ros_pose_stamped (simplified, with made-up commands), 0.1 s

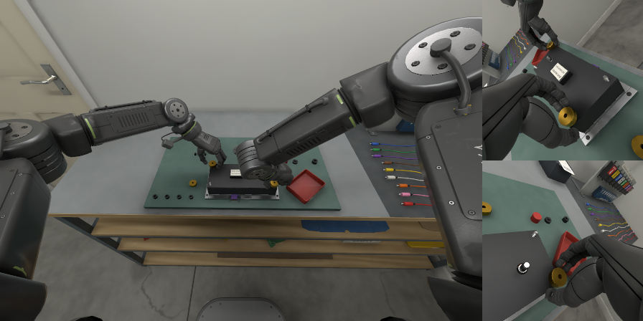R 455 -100 90, 0 0 -100, 52 -86 0, 32, tips 13 17 105, 20 61 105, 6 62 105, -9 34 55, -18 33 50. L 534 100 90, 0 1 -100, 18 98 1, 33, tips 13 -17 104, 20 -62 105, 6 -62 105, -9 -34 55, -18 -33 50. Base. Head 0 49. Camera 133 2 562, 66 0 -75, 0 -100 0
right_pose: {position: {x: 0.4547, y: -0.0999, z: 0.0901}, orientation: {x: -0.963, y: -0.269, z: -0.002, w: 0.002}}
right_gripper: {position: 0.0322}
right_thumb: {thumb_x: 0.0130, thumb_y: 0.0168, thumb_z: 0.1049}
right_index: {index_x: 0.0198, index_y: 0.0614, index_z: 0.1052}
right_middle: {middle_x: 0.0055, middle_y: 0.0617, middle_z: 0.1055}
right_ring: {ring_x: -0.0086, ring_y: 0.0343, ring_z: 0.0550}
right_little: {little_x: -0.0181, little_y: 0.0329, little_z: 0.0496}
left_pose: {position: {x: 0.5340, y: 0.1000, z: 0.0904}, orientation: {x: -0.092, y: -0.996, z: -0.004, w: 0.000}}
left_gripper: {position: 0.0328}
left_thumb: {thumb_x: 0.0126, thumb_y: -0.0168, thumb_z: 0.1042}
left_index: {index_x: 0.0204, index_y: -0.0622, index_z: 0.1048}
left_middle: {middle_x: 0.0057, middle_y: -0.0621, middle_z: 0.1050}
left_ring: {ring_x: -0.0085, ring_y: -0.0337, ring_z: 0.0551}
left_little: {little_x: -0.0181, little_y: -0.0327, little_z: 0.0499}
base: {forward: 0.0000, left: 0.0000, turn_left: 0.000}
head: {pan: 0.001, tilt: 0.850}

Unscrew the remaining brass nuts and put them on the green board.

right_pose: {position: {x: 0.4550, y: -0.1002, z: 0.0915}, orientation: {x: -0.999, y: -0.045, z: -0.002, w: 0.001}}
right_gripper: {position: 0.0295}
right_thumb: {thumb_x: 0.0130, thumb_y: 0.0198, thumb_z: 0.1049}
right_index: {index_x: 0.0198, index_y: 0.0604, index_z: 0.1052}
right_middle: {middle_x: 0.0055, middle_y: 0.0597, middle_z: 0.1055}
right_ring: {ring_x: -0.0087, ring_y: 0.0343, ring_z: 0.0552}
right_little: {little_x: -0.0175, little_y: 0.0333, little_z: 0.0496}
left_pose: {position: {x: 0.5336, y: 0.0985, z: 0.0905}, orientation: {x: -0.301, y: -0.954, z: 0.000, w: 0.000}}
left_gripper: {position: 0.0319}
left_thumb: {thumb_x: 0.0126, thumb_y: -0.0178, thumb_z: 0.1042}
left_index: {index_x: 0.0204, index_y: -0.0630, index_z: 0.1049}
left_middle: {middle_x: 0.0057, middle_y: -0.0611, middle_z: 0.1050}
left_ring: {ring_x: -0.0086, ring_y: -0.0338, ring_z: 0.0545}
left_little: {little_x: -0.0180, little_y: -0.0327, little_z: 0.0500}
base: {forward: 0.0001, left: 0.0000, turn_left: 0.001}
head: {pan: 0.000, tilt: 0.850}
